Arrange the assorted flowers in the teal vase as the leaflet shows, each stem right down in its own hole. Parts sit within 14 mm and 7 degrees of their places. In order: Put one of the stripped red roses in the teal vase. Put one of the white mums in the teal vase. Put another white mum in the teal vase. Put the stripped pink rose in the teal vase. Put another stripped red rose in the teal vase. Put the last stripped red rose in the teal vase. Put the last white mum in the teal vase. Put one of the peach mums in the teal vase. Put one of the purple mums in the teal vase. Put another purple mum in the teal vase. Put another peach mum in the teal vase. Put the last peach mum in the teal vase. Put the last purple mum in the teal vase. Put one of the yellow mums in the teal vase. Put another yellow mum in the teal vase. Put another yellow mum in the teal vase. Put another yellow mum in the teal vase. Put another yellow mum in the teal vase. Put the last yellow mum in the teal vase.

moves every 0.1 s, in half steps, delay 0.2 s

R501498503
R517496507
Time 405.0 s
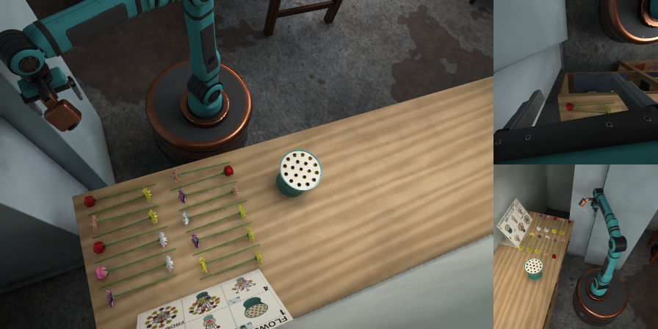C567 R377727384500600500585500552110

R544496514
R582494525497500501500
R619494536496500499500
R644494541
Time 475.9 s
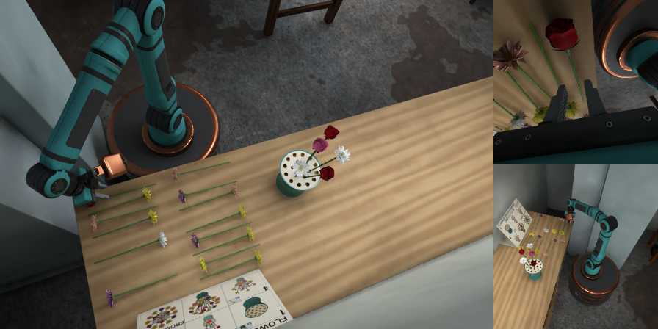C567 R405777330536593513465500594028

R507512505
R514528507
R521546512
R525556513
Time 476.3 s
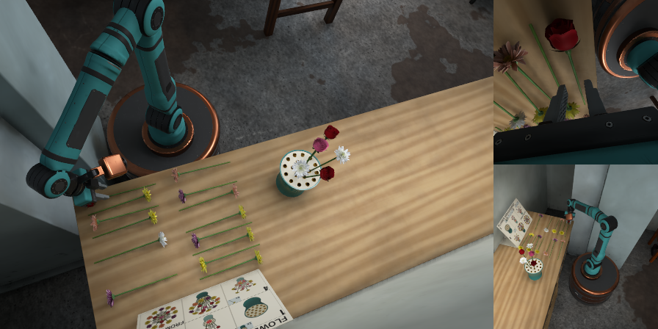C567 R405777330536592513465500594028

R524554512
R520546509
R514532507
R508520506
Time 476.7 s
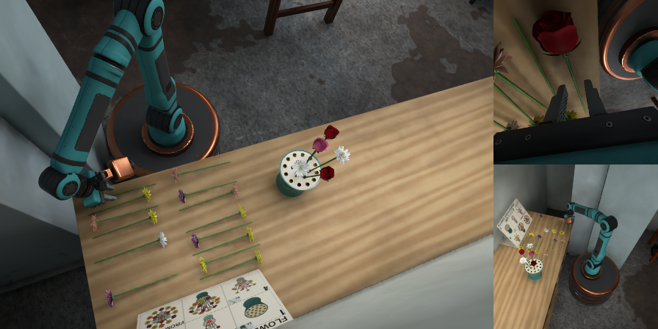C567 R409787332536592513465500594028

hold
hold
hold
hold
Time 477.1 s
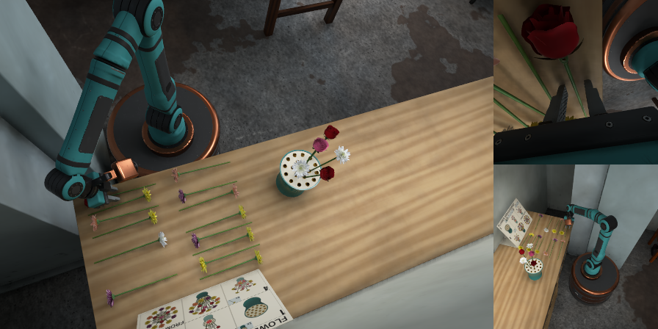C567 R410790332536592513465500594028

R501498503
hold
R504498505
hold
R504498505
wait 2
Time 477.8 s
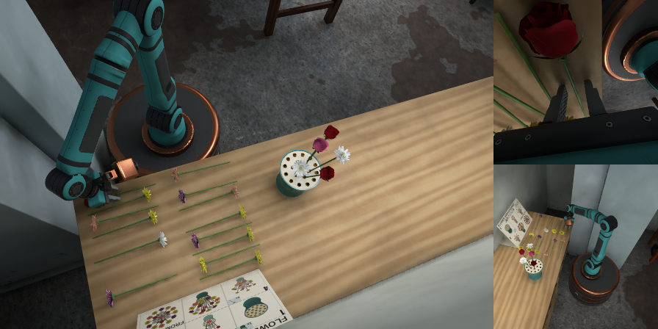C567 R411790333536592513465500594028

R501498503500500500478
hold
hold
hold
hold
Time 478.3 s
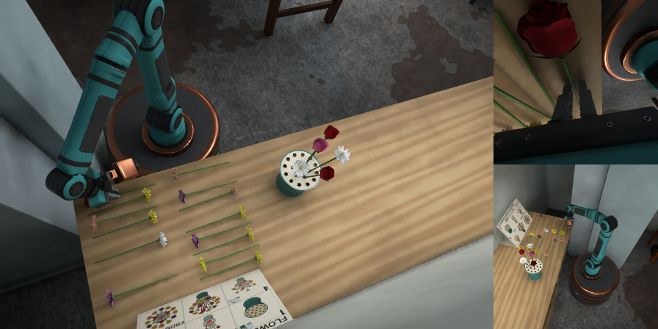C567 R411791333536592513465500594004

hold
R502472501
R503444502502502501500
R523420509510510502500
R550410520524522504500
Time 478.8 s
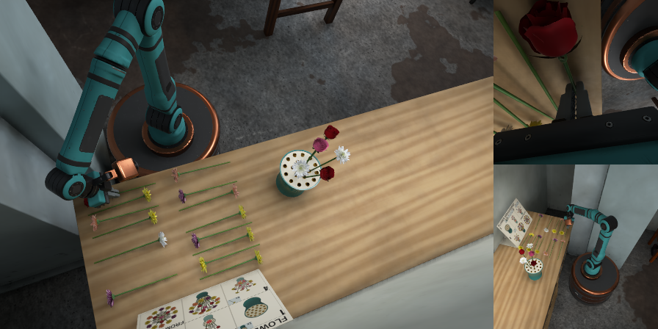C567 R411789333536592513465500594004

R586410528540536506500
R612410531550548508500
R633416533558556511500
R643418533562560512500
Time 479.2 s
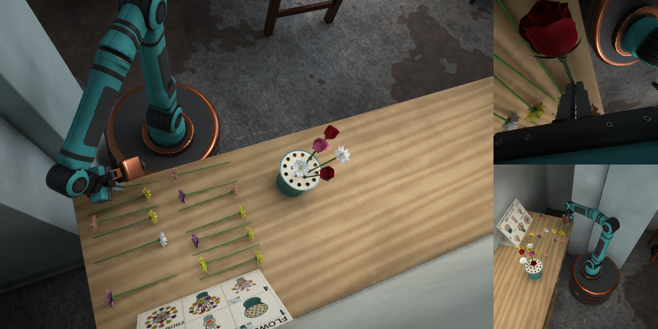C567 R417777335536591520474489596004

R648422532564560513500
R648424532564560513500
R649426530564560513500
R649426530564560513500
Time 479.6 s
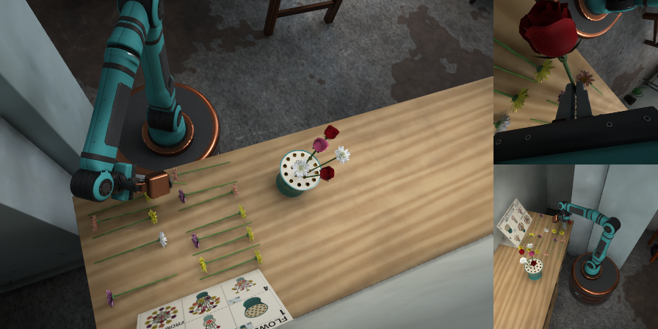C567 R442762340539583539512453587004

R650424529564560513500
R652424527564560513500
R650424526564560513500
R651424524564560513500
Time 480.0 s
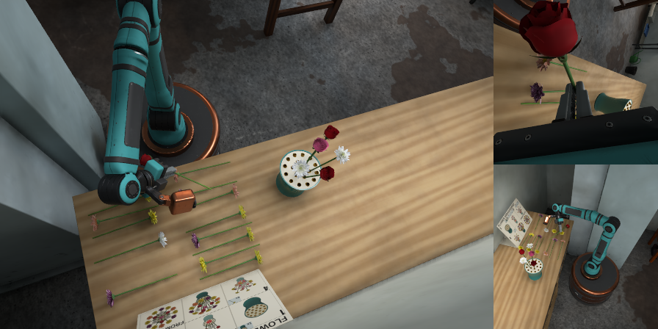C567 R467750345548570552542429557004

R651424524567560512500
R651424524567560512500
R651424522567560512500
R649422520567558512500
